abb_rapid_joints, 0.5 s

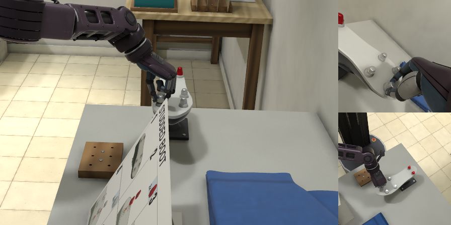R joints 93 41 -106 97 -126 58 -110, 585 -142 969, 0 0 -100, 100 0 0, 5, tips 13 27 105, 14 50 106, 5 38 58, -8 34 53, -18 33 48. Torso joints 696. Base. Camera 583 -1344 1499, 2 90 -43, 100 0 4
MoveAbsJ [92.8,41.3,-105.9,97.3,-125.6,58.4,-109.8], vmax, fine, tool0;
g_MoveTo 4.7;
Set_thumb [13.0,26.9,105.1];
Set_index [14.0,50.3,105.8];
Set_middle [5.1,37.9,58.5];
Set_ring [-8.0,33.5,53.2];
Set_little [-17.9,33.3,48.2];
Set_torso [696.2];
Set_base [0.0,0.0,0.0];

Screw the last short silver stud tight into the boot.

g_MoveTo 6.6;
Set_thumb [1.3,26.9,105.1];
Set_index [23.4,50.7,105.8];
Set_middle [5.1,37.9,57.6];
Set_little [-17.7,33.3,48.3];
Set_base [0.0,0.1,0.0];
